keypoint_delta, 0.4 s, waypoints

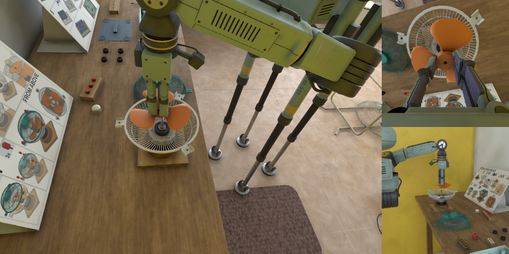R -33 384 385, 0 100 -1, -11 -1 -99, 34. Base. Camera 575, 8 77 63, 99 -10 0

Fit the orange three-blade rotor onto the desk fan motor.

R505512504499500498500501508 B500500500
